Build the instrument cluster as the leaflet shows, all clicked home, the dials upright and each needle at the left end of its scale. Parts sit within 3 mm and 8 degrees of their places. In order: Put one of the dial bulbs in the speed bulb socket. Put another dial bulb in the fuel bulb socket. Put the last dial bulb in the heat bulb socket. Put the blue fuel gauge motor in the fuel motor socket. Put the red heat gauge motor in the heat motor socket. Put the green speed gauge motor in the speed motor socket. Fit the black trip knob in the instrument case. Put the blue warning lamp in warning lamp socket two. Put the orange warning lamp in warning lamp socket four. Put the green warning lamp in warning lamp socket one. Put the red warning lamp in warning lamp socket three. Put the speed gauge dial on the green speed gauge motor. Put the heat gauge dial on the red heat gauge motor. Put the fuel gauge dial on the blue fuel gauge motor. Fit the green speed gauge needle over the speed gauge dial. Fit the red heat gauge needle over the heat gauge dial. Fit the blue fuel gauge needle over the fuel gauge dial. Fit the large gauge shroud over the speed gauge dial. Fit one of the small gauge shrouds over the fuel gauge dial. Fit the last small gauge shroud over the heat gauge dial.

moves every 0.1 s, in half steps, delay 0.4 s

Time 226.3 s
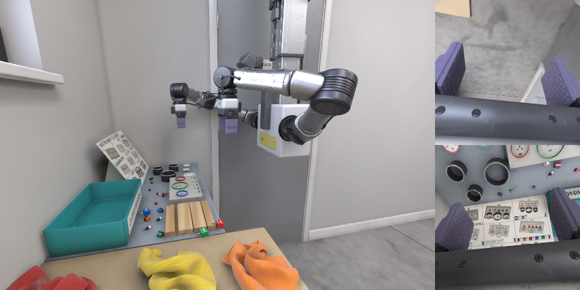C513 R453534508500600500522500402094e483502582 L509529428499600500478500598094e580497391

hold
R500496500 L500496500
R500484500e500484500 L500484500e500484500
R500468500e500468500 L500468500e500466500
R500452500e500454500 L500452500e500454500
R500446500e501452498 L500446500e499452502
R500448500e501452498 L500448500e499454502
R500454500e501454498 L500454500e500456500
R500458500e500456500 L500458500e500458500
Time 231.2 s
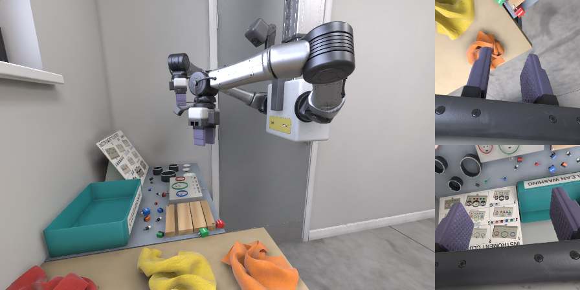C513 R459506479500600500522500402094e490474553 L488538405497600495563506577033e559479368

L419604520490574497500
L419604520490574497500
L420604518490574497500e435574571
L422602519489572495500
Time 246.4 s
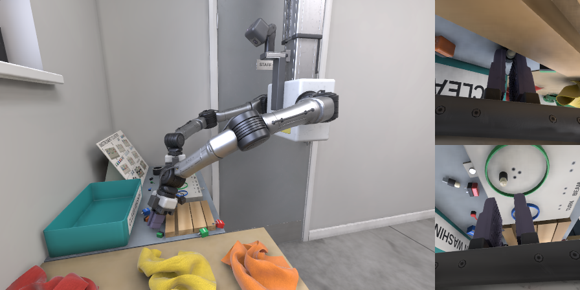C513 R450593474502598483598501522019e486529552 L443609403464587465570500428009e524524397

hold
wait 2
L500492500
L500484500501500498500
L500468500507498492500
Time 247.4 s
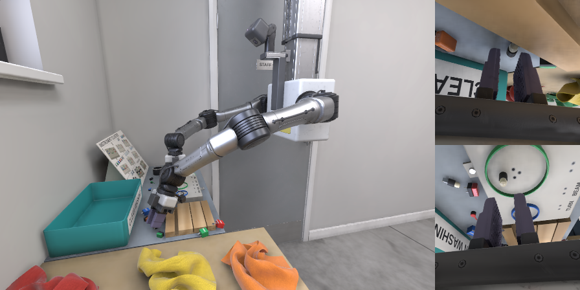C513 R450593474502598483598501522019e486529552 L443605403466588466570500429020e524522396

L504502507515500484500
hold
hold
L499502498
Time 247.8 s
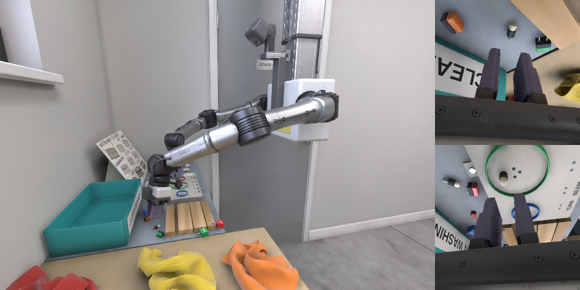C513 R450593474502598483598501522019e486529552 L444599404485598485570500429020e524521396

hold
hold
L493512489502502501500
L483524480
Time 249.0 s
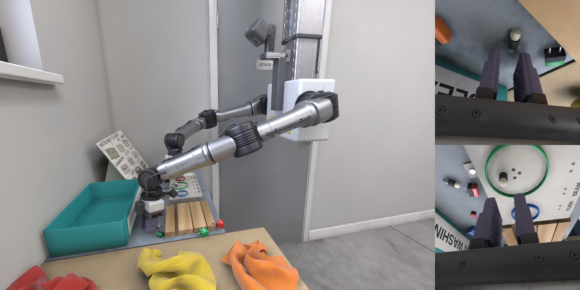C513 R450593474502599483598501522019e486529552 L440609399487599488569501428020e521532405

hold
hold
hold
hold
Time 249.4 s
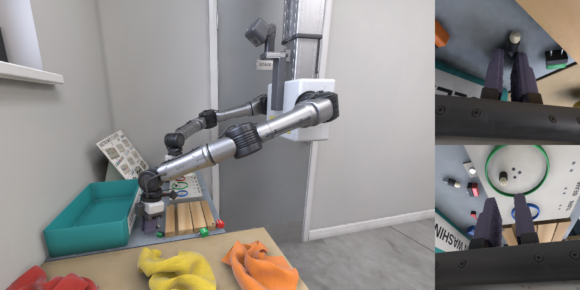C513 R450593474502598483598501522019e486529552 L440610399487598488569501427009e521533406

hold
R495488494490500497500 L500490500
R490470485476500495500 L499480502502498501500
R479444473453500488500 L500466513508492500500e502468480
R471422462437500486500 L504458530516482501500
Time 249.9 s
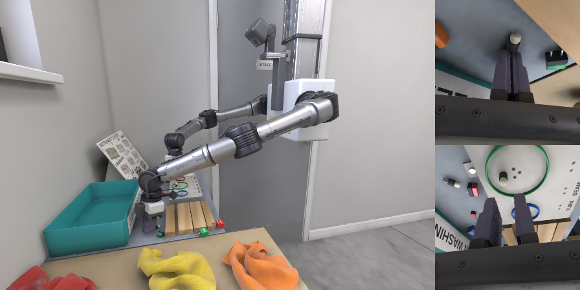C513 R450593474502598483598501522019e486529552 L440610399487598488569501427001e521533406

R468418459434500485500 L507458567535466500500
R475432457441500487500 L511462597554448499500
R486466463459500490500e505520489 L514466621567438493500
R496496470478500496500e505514483 L514468627573434486500e513510479
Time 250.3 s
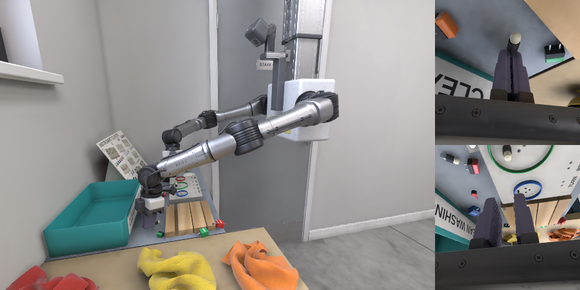C513 R447585470508592462598500522019e486530555 L440605401487599491571503430001e521530404

R500510479 L513468633575434478500e512520489
R502510486 L513466631573438472500e510528495
L512464620566448467500e508530502
R500502500500500500500 L508466600555460470500e505526506
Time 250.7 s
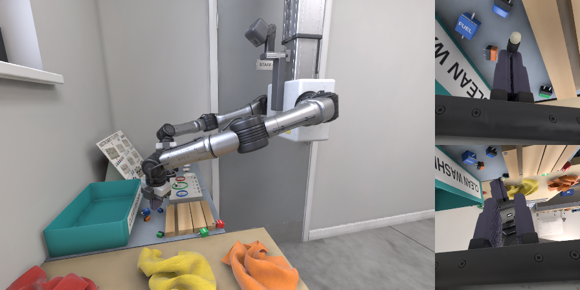C513 R443574461515572432598500522019e487535557 L442597421486596524591522466001e524526397

L502472570535474481500
L501484538517488491500
L500492515
hold
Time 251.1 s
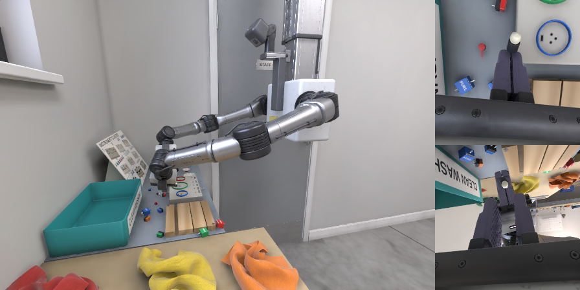C513 R443575459515571431598500522019e488537554 L444589448485575564598506517001e526532396

hold
L500500500
R501502498
R500508494
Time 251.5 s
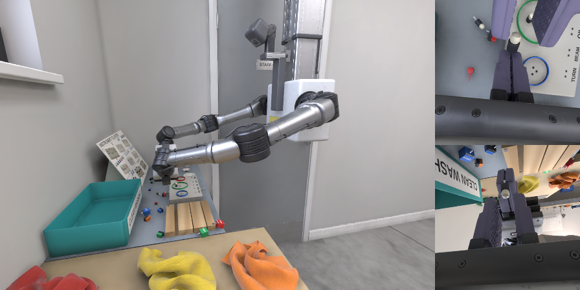C513 R443575459516571431598500522019e488537554 L444587453484571569597500523001e526533397

R501514488
R502514486
R502512486500500500481
R502508492
hold
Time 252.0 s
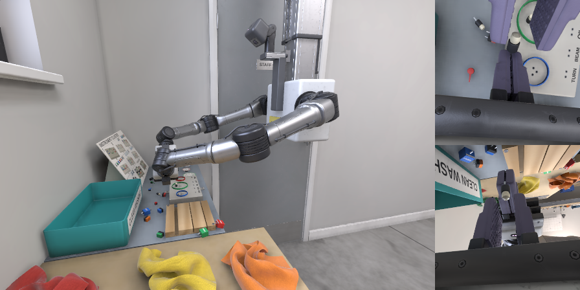C513 R443577458516571431598500522019e488538553 L444587454484571569597500522001e526533397

hold
hold
hold
hold
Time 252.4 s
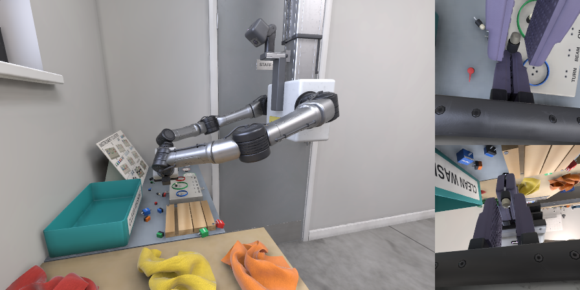C513 R443578456516571431598500522019e488538551 L444587453484571569597500522001e526533397

hold
L500500500500500500510
hold
hold
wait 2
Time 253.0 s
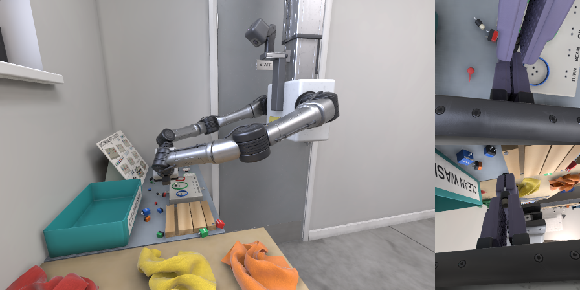C513 R443578456515571431598500522007e488538551 L444587453484571569597500522001e526533397

hold
L501498496
L504496487
R502504499506500502500 L508490465
R510512495515500505500 L512484437
R524528488534500506500 L518478411e531484451
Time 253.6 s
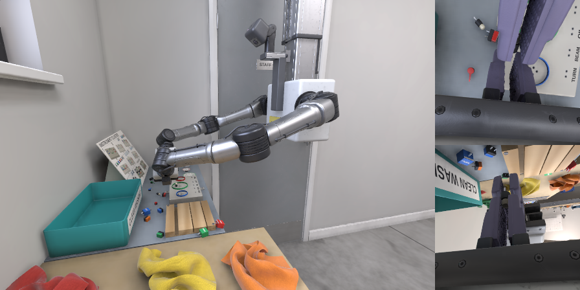C513 R444578456516571431598500522007e488538551 L444587453484571569597500522011e526533397

R540546485555500510500 L523474394e537480444
R545554482567500514500 L521474400e538484451
R542556485564500515500 L516482424e527490466
R531550493550500513500 L510490459e511494483
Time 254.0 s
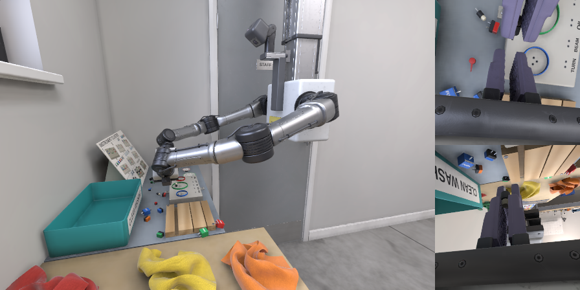C513 R444579456515574434598500522007e488538550 L445585447484571569597500522011e529532393

R517540499529500507500
R506530500514500502500
R502520501 L499500502
R502510501
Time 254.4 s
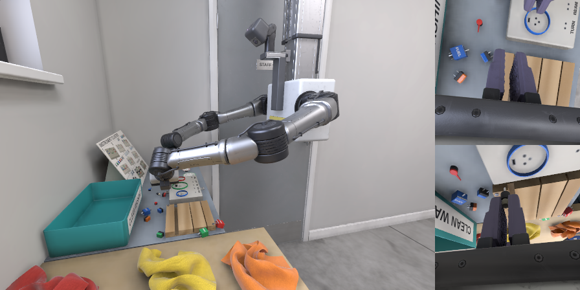C513 R453590453507595470598500522007e489531537 L450580428484571569597500523011e536529383

hold
R500500500
hold
hold
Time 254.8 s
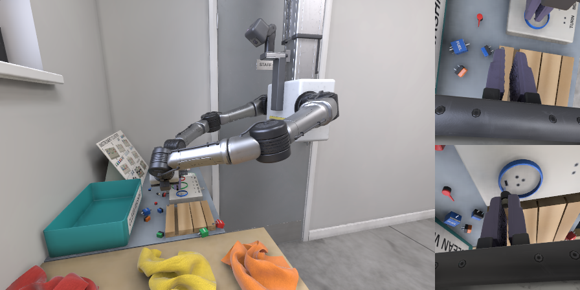C513 R455597453504599484598500522007e491532530 L450580426484571569597500522011e536528382

R501502498
R501504498
R501508498500502500500
R501510498
R500512500
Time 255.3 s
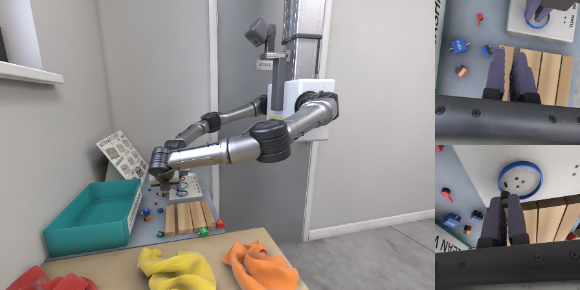C513 R455597453504599483598500522007e491532530 L450580426484571569597500522011e536528382

R500512500
R500512500
R501512498
R502516501
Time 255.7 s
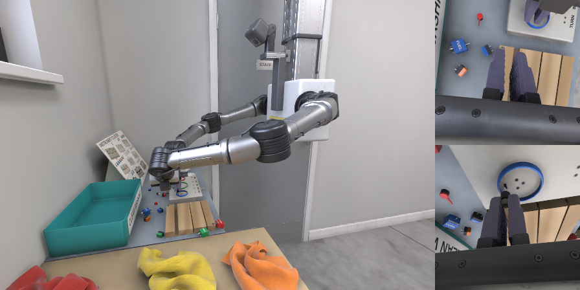C513 R455598452504599483598500521007e491533530 L450580426484571569597500522011e536528382

R504520501
R506524502
R506526502
R507530504
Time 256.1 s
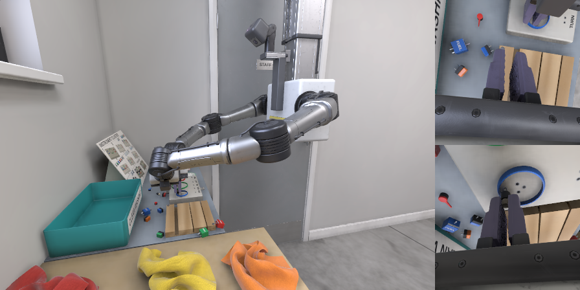C513 R455600452504599484598500521007e492533529 L450580426484571569597500522011e536528382

R509530505
R509532505
R511536505
R510540507
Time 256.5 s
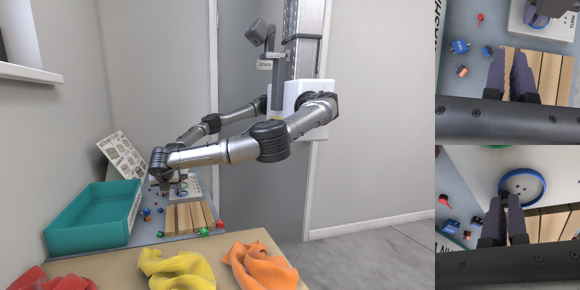C513 R455601452503599483598500521007e492534529 L450580426484571569597500522011e536528382

R512546508
R506502502500500500500
hold
hold
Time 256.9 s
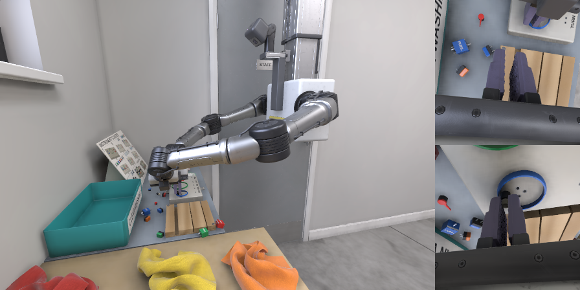C513 R455601452503599483598501521007e492535530 L450580426484571569597500522011e536528382

hold
hold
hold
R502500501500500500500
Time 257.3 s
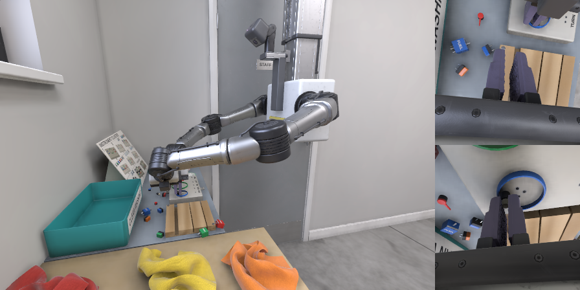C513 R455601452502599483598502521007e492535530 L450580426484571569597500522011e536529382

hold
hold
hold
R500500500
hold
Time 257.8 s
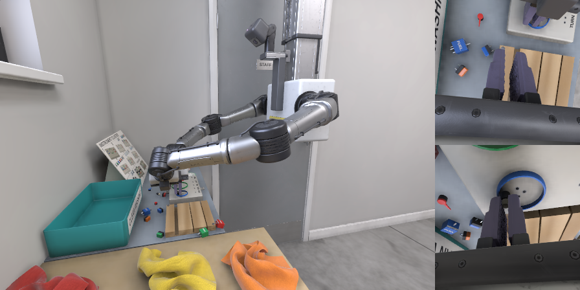C513 R455601452502599483598502521007e492535530 L450580426484571569597500522011e536528382

hold
hold
hold
R500500500500500500512
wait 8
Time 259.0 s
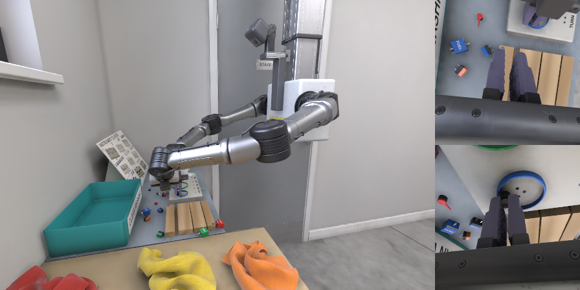C513 R455601452502599483598501521007e492535530 L450580426484571569597500522011e536528382

hold
R502494501
R504484501501500498500
R502468501
R500450500
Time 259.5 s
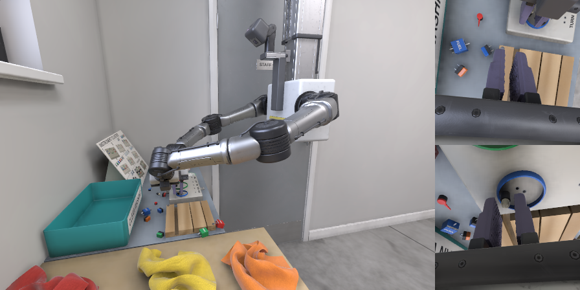C513 R455601452502599483598501521019e492535530 L450580426484571569597500522011e536528382

R500446500
R499458502
R500474500
hold
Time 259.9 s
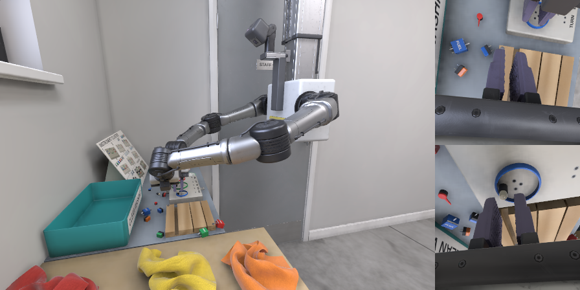C513 R456595452503599483598501521019e490532531 L450580426484571569597500522011e536528382

hold
hold
B500500499
B500500489
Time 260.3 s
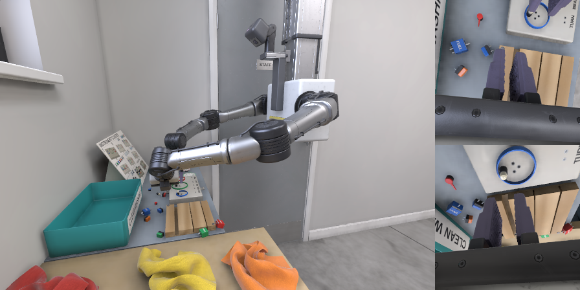C513 R456589453503599483598501521019e489529533 L450580426484571569597500522011e536528382

B500500472
B500500454
B500499443
B500499443
B500499452
